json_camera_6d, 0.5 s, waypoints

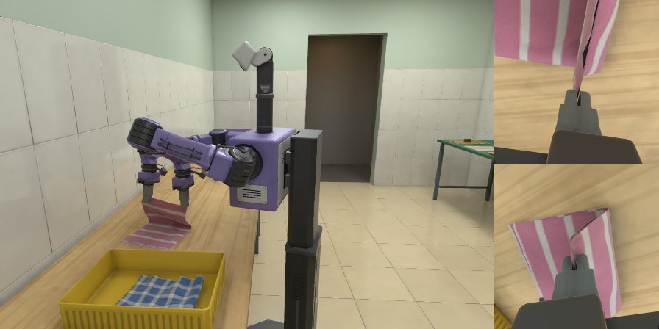R -440 154 1401, -7 100 5, 34 -2 94, 3. L -263 167 1338, 1 97 23, 35 -22 91, 2. Base. Camera 616, -1 -97 -24
{"right": {"position": [-0.440, 0.154, 1.401], "rotation": [-0.937, -0.077, 0.340, 0.342, -0.021, 0.939], "gripper": 0.003}, "left": {"position": [-0.263, 0.167, 1.338], "rotation": [-0.937, -0.072, 0.341, 0.349, -0.219, 0.911], "gripper": 0.002}, "base": [0.000, 0.000, 0.000]}

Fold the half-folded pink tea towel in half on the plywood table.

{"right": {"position": [-0.432, 0.148, 1.423], "rotation": [-0.922, -0.086, 0.376, 0.379, -0.017, 0.925], "gripper": 0.001}, "left": {"position": [-0.258, 0.162, 1.352], "rotation": [-0.922, -0.085, 0.377, 0.387, -0.222, 0.895], "gripper": 0.000}, "base": [0.000, 0.000, 0.047]}
